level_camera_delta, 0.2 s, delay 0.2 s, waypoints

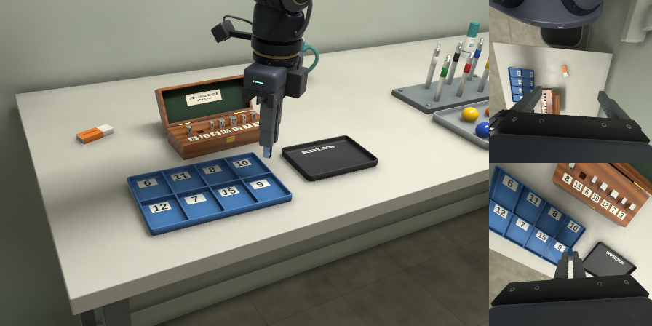R 55 341 631, 1 100 0, 43 0 90, 8. L -276 110 752, 0 100 0, -46 0 89, 110. Camera 416, 3 53 85, 100 -5 0

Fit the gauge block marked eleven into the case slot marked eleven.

R438500550500438501492 L500500500500500500500
